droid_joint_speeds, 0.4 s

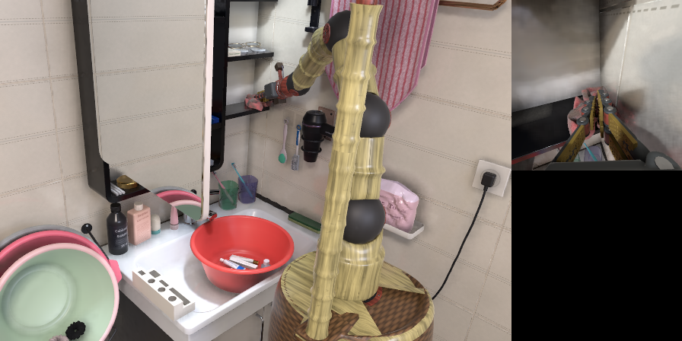R joints 35 12 24 89 120 19 51, 744 -405 526, 87 -27 -41, -29 -96 0, 4. Torso joints 263. Camera -426 836 971, 63 -67 -40, -71 -70 6

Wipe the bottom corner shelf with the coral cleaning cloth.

[-0.07, 0.15, -0.10, -0.10, -0.13, -0.06, 0.14, 1.00, 0.000]
